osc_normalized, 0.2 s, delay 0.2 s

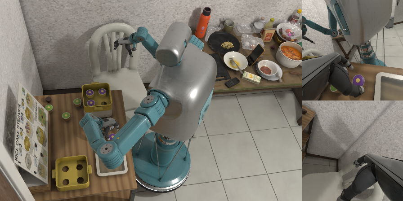R 480 -201 132, 0 0 -100, 100 0 0, 96, tips 15 -12 123, 21 106 124, 4 106 125. L 243 305 69, -31 5 -95, 12 99 2, 40, tips 15 -9 124, 15 -85 126, 6 -44 74. Base. Camera -186 1049 1624, 18 -55 -81, -88 -46 12

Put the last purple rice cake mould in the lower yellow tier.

[0.000, 0.000, 0.000, 0.000, 0.000, 0.000, -1.00, 0.000, 0.000, 0.000, 0.000, 0.000, 0.000, 0.000, 0.000, 0.000, -0.001, 0.000, -0.070, 0.000, 0.000, 0.000, 0.24, 0.000, -0.033, 0.000, 0.000, 0.026, 0.000, 0.000, 0.000, 0.000, 0.000, 0.000, 0.000]
